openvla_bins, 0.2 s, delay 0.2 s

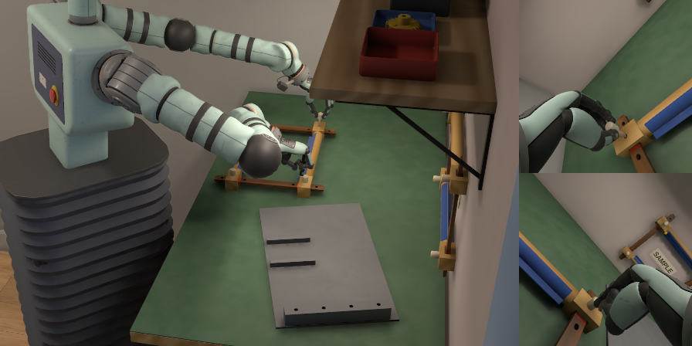R 110 1 1941, 27 84 47, 95 -15 -28, 0, tips 17 37 68, 16 34 103, 5 37 63. L 171 -167 2182, 8 83 55, -99 3 10, 6, tips 13 -31 103, 20 -50 105, 5 -49 105. Base. Camera 1084, -1 -85 -53

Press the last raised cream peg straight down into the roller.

128 128 128 128 128 128 0 128 128 128 127 130 128 128 128 128 128 128 128 128 128 128 0 128 128 128 128 128 128 128 128 128 128 128 128
